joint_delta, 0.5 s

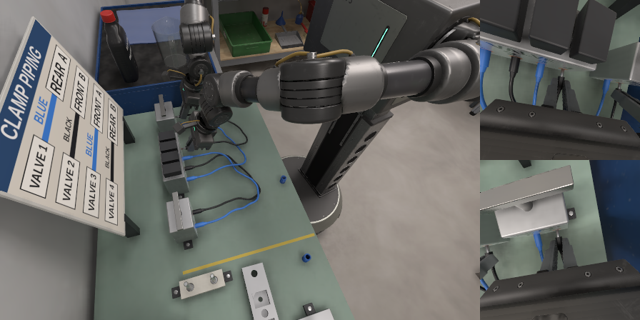R joints 99 26 -125 105 -57 -22 -2, 577 -231 50, 37 -7 -93, -20 -98 -1, 11. L joints 96 -7 -124 77 -41 -8 -12, 606 -82 49, 37 -26 -89, -20 -96 20, 11. Torso joints 796. Camera 700 405 680, -28 -48 -83, -89 46 4

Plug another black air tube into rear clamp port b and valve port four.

R497498501468509516473489 L479501527453482511457489
